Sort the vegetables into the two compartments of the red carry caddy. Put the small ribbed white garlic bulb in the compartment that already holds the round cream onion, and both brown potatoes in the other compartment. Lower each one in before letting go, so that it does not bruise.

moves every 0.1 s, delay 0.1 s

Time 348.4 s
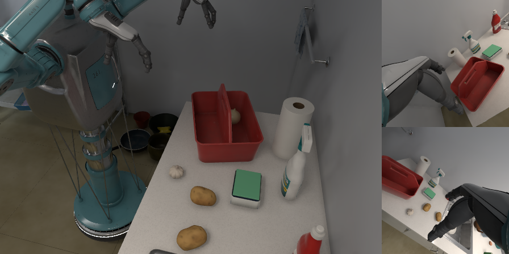C540 R458590423500600500597500477096t515488623i521606624m504606625e385582393 L504593505500600500403500523096t515512623i521394624m504394625e467574577

hold
R500502500e503504499 L500502500
R501507500e508513498 L500507500e506514497
R501513500e512522497 L501513500e510525495
R502519499e513528497 L502520499e511532494
R502524499e513532496 L502524499e511534495
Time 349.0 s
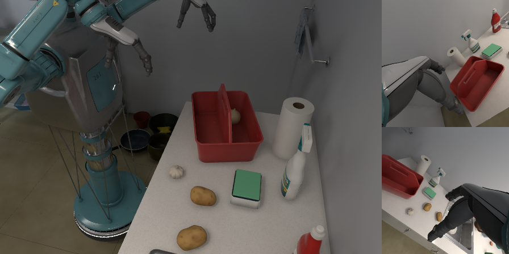C540 R458594423500600500597500477096t515488623i521606624m504606625e388587392 L504596505500600500403500523096t515512623i521394624m504394625e469579576

R500528500e512535495 L501529500e512536496
R500526500e511531496 L500526500e510532496
R500523500500500501500e510527498 L500522500e508529496
R501521500e510526498 L500521500500500501500e508527495
R500520500e509525498 L501520500e507526496
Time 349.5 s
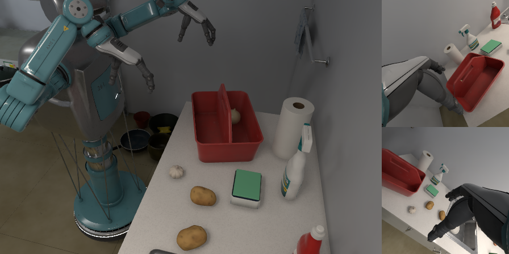C540 R458607423499600500597501477096t515488623i521606624m504606625e394604390 L504610505500600500403500523096t515512623i521394624m504394625e474596574

R501520500e509525498 L501520500e507526496
R500521500e509526498 L500522500e508527496
R500522500e509527498 L500522500e508528496
R500522500e510527498 L500522500e508527495
R500522500e511528498 L499522500e509528495
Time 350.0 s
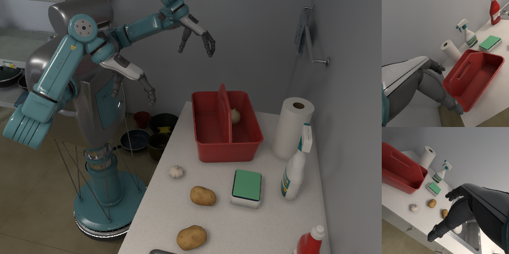C540 R459618423499600500597501477096t515488623i521606624m504606625e398617389 L505621505499600500403499523096t515512623i521394624m504394625e478611572

R500521500e510526498 L500521500e508526496
R500521500e508525498 L500521500e507524497
R499522500e506525497 L499523500e507522499
R499522501e503522497 L499521500e506519501
R499517501e503519498 L499517501e505515501
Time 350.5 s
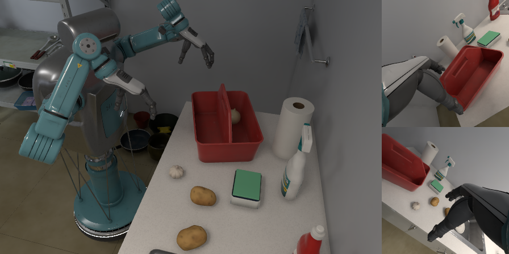C540 R459630423499600500597501477096t515488623i521606624m504606625e403631388 L504633505499600500403499523096t515512623i521394624m504394625e483624571

R498511500e504514499 L498511501e503511500
R498505500500500500500 L498504500500500499500
hold
R499499501500500499500
hold
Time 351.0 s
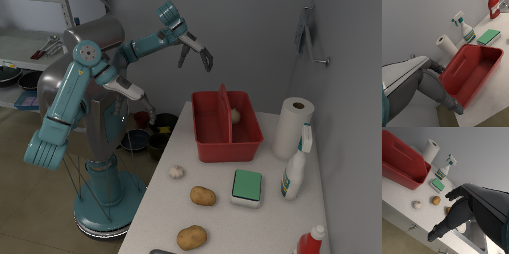C540 R458633423500600500597500477096t515488623i521606624m504606625e404637388 L503636505500600500403500523096t515512623i521394624m504394625e484628571

L502502500
hold
R501502501t500504501i500496501m500496500
R505504503500499500500t500510501i500490501m500490500
R511509507500498500500t500511501i500488501m500488500e499499500
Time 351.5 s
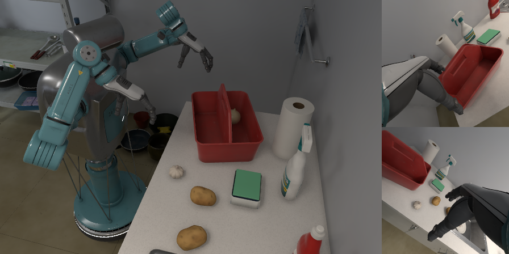C540 R458634424500600500597500477096t515490624i521603625m504604625e404637387 L504636505500600500403500523096t515512623i521394624m504394625e484629571

R518515512500497501500t500506500i500495500m500489500e499496501
R525520517500495500500t500505500i500496500m500495500e504497502
R532525521500493500500i500499500m500499500
R536529523500491500500t500511501i500493501m500498500
R538530525500491500500t500502500i500498500m500499500
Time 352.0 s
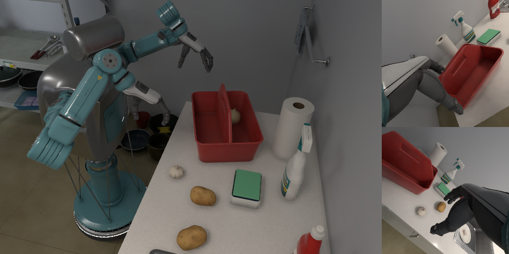C540 R470644432499600500599500485077t515501624i521593626m504593625e407636389 L504636505500600500403500523096t515512623i521394624m504394625e484629571

R538530525500493500500t500506500i500497500m500497500
R538530525t500497499i500501499m500499500
R538530525501498499500t500497500
R536529524m500501500
R532526521i500501500
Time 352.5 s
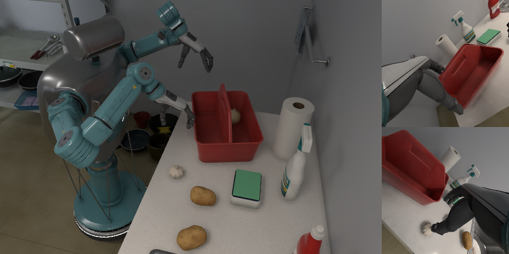C540 R490659445499600500600501494073t515503624i521591625m504591625e422640394 L504636505500600500403500523096t515512623i521394624m504394625e484629571

R527522518
R521517514
R514511509
R508506505
hold
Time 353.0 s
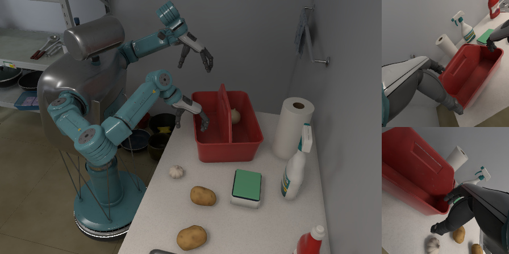C540 R501668453500600500600501494075t515502625i521591625m504592625e433643400 L504636505500600500403500523096t515512623i521394624m504394625e484629571

hold
hold
R500505499
R500511499
R499520499
R499525499
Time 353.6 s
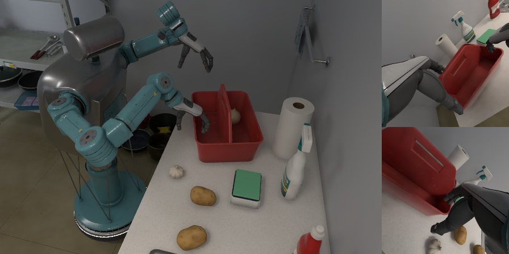C540 R502671453500600500600500494075t515502625i521591625m504592625e433645400 L504636505500600500403500523096t515512623i521394624m504394625e484629571

R499526499
R499524500
R496520500
R493516501
R491510502
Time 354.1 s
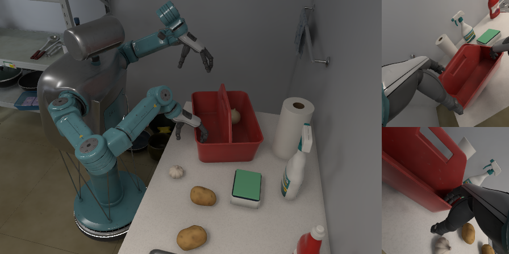C540 R500684453500600500600500494075t515502625i521591625m504592625e432651398 L504636505500600500403500523096t515512623i521394624m504394625e484629571

R490504503
R489501504
R487500505
R486500506m500498500
R486500507
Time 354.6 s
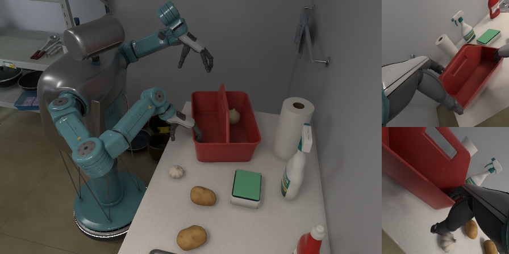C540 R495685454500600500600500494076t515502625i521592625m504593625e430652396 L504636505500600500403500523096t515512623i521394624m504394625e484629571

R487500508
R487500508m500498500e499495500
R486500508i500499500m500498500
R486500508m500498500
R487500509m500498500
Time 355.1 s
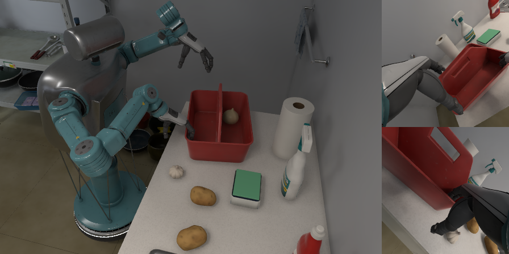C540 R488685458500600500600500494075t515502625i521592625m504592625e429651396 L504636505500600500403500523096t515512623i521394624m504394625e484629571

R489500509m500498500
R490500508i500498501
R492500506
R494500504
R497500503i500498500
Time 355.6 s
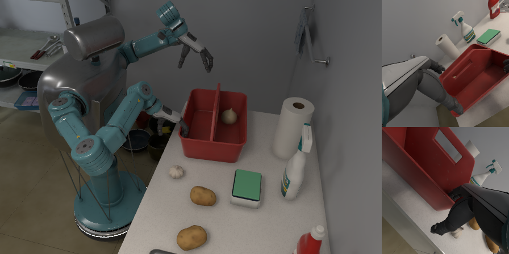C540 R482685462500600500600500494075t515502625i521592626m504591625e430650396 L504636505500600500403500523096t515512623i521394624m504394625e484629571

hold
Rm500501500
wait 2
R500495500 L500501505
R501489500 L499501513500501500500e500499517
R503479500i500501500 L499501525500503500500e498495531
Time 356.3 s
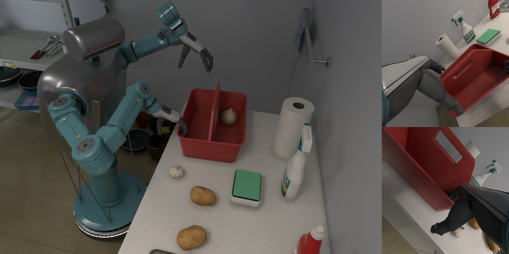C540 R482685462500600500600500494074t515502625i521591626m504591625e430650397 L504636506500600500403500523096t515512623i521394624m504394625e484629572

R504471499 L498501535500504500500e494492545
R505467494 L498502545500505500500e490494556
R505469487500499500500 L497503552500506500500e483494563
R505478476500496500500 L497504555500507501500e478498564
R505489466500492500500 L496504556500507501500e478507558
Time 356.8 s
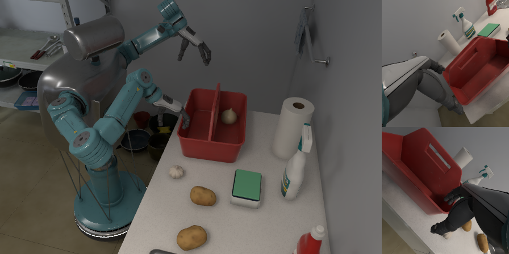C540 R484671460500600500600500495075t515502625i521591626m504591625e429644397 L503638525501600500405501531096t515512623i521394624m504394625e480626596

R505504457500488500500 L497503555500506501500e480516551
R504515454500486500500 L497503555500506500500
R503524458500485500500 L497503555501506500500
R503528464499486500500 L497503555501506501500
R502528473499489500500 L498504555501506501500
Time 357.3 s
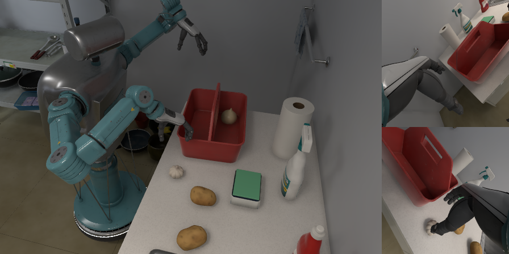C540 R486674440499600501599500516075t515502625i521591626m504591625e414651388 L500639554501600499409501542096t515512623i521394624m504394625e468634623

R501524481500493500500 L498504555500506500500
R500517489500496500500 L497503554500506500500
R501511494500497500500 L497503551501506500500
R501506497 L498503543501505501500
L499502534501504501500
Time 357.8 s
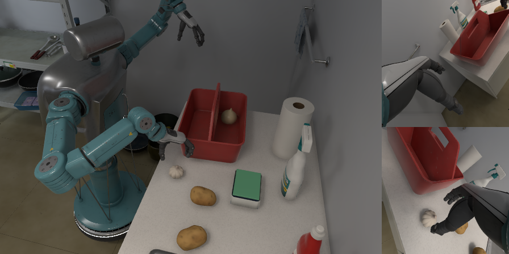C540 R487684430500600500596500528075t515502625i521591626m504591625e406657385 L498641582500600500414500552096t515512623i521394624m504394625e453645638

L499501523
L499501514500501500500
L499501507
L500500502
hold
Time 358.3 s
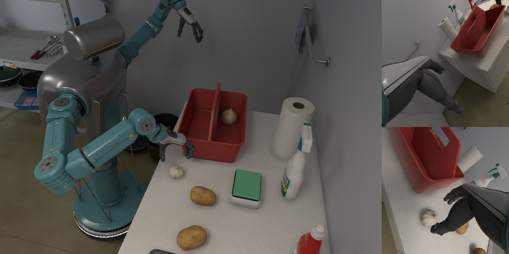C540 R487685430499600500596500529075t515502625i521591626m504591625e406657385 L498642593500600500417500555096t515512623i521394624m504394625e447648642

hold
hold
R500504500i500501500
R500510500t500506500i500497500m500498500e498499500
R499519500t500501500i500499500
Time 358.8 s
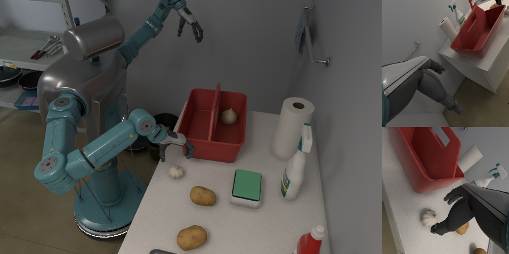C540 R487686430499600500596500529075t515502625i521592626m504591625e406657385 L498642593500600500416500555096t515512623i521394624m504394625e448648642

R499525500t500504500i500498500m500498500
R500530500t500513500i500491500m500494500
R500529500t500501500i500499500m500499500
R500525500t500497500m500501500
R500519500
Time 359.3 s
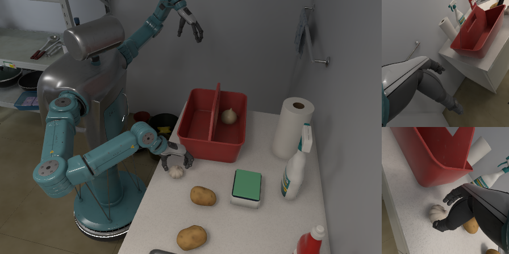C540 R487699430499600500596501529061t515510625i521586626m504587625e404661384 L498642593499600500416500555096t515512623i521394624m504394625e447648642

R500513500
R500508500
R500503500
R500501500
hold
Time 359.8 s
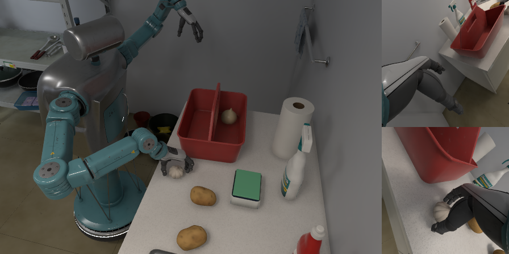C540 R487704430499600500596500529070t515505625i521589626m504589625e403663384 L498642593500600500416500555096t515512623i521394624m504394625e447648642

hold
R500501500t500504500i500496500m500494500
R500502500t500509500i500490500m500489500
Rt500510500i500489500m500488500
Rt500509500i500489500m500488500
Rt500499500i500492500m500491500
Rt500504499i500498499m500500499
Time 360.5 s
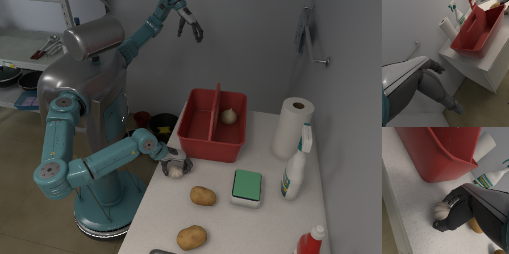C540 R487705430499600500596500529053t515511625i521579626m504579626e403663384 L498642593500600500416500555096t515512623i521394624m504394625e447648642

Rt501512499i500496499m500500499
Rt501520498i500495499m500500499
Rt501516498i500493499m500497499
Rt501517498i499489499m500492499
Ri499488498
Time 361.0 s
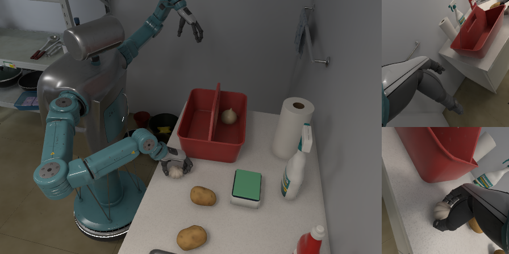C540 R487705430499600500596500529051t515513624i521579625m504579625e403663384 L498642593499600500416500555096t515512623i521394624m504394625e447648642

R500497500
R500493500
R500485500
R501475500
R505465499
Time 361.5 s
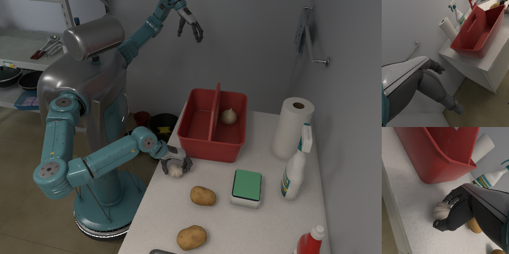C540 R487702430499600500596500529051t515513625i521578625m503578626e403662384 L498642593499600500416500555096t515512623i521394624m504394625e447648642

R512456499
R522453499e525483507
R531455499e534480512
R539461500499499500500
R546468502500497500500
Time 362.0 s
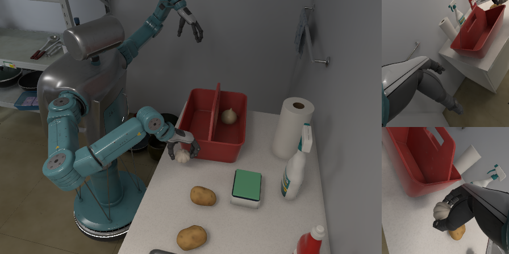C540 R496680430499600500596500529051t515513625i521578625m503578626e414655387 L498642593500600500416500555096t515512623i521394624m504394625e447648642

R550475505500493500500
R551480508500487499500
R548486513499483499500
R544492517499481499500
R540497522500480499500
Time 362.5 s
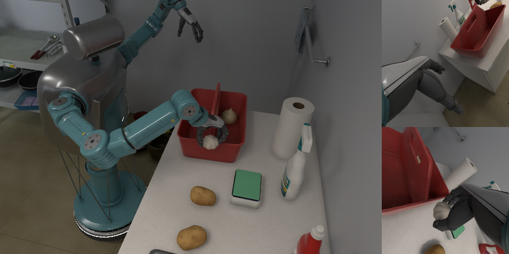C540 R520668433499600500589501545050t515513625i521578625m503578626e438648403 L498642593500600500416500555096t515512623i521394624m504394625e447648642

R535500527500480499500t500517498m501493498
R527504532500481499500
R519506537500483499500
R512508537499485499500
R505508535499487499500
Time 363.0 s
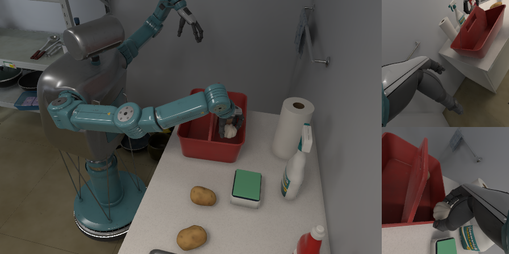C540 R536668449499600501569500573051t515512625i521578625m504578625e455643431 L498642593500600500416500555096t515512623i521394624m504394625e447648642

R501506529500490500500
R499504520500494500500
R498502513500497500500
hold
R500501500
